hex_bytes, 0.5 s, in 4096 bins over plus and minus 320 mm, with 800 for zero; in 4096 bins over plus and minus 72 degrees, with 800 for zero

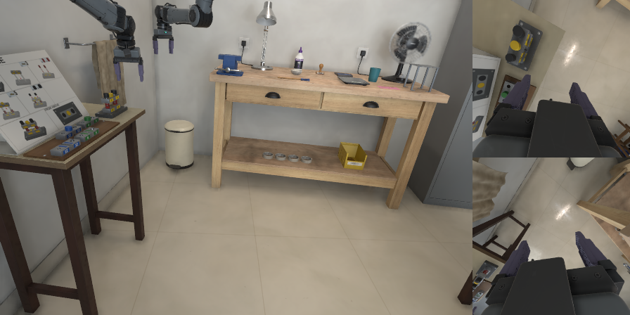R -415 202 1835, 0 100 0, 69 0 73, 94. L -430 253 1265, -3 98 21, 99 0 15, 80. Base. Camera 1210, 3 42 91, 100 -7 0

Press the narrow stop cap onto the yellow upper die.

done
